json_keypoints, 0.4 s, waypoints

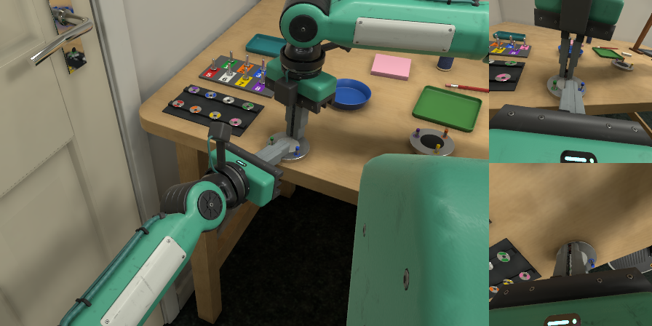R 410 -535 823, 0 1 -100, -97 23 0, 5. L 409 -480 820, -15 -98 -14, -99 15 0, 0. Camera 146 62 1339, 39 -63 -68, -85 -52 0
{"right": {"points": [410.5, -536.7, 942.7, 422.4, -537.9, 822.7, 398.5, -532.2, 822.8]}, "left": {"points": [426.9, -362.7, 837.4, 399.3, -478.7, 820.5, 419.0, -481.7, 820.5]}}

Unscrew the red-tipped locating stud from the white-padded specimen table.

{"right": {"points": [410.2, -538.6, 941.5, 418.4, -532.2, 821.6, 401.9, -543.5, 821.5]}, "left": {"points": [428.5, -363.6, 830.7, 400.6, -479.0, 810.6, 420.7, -482.1, 810.5]}}
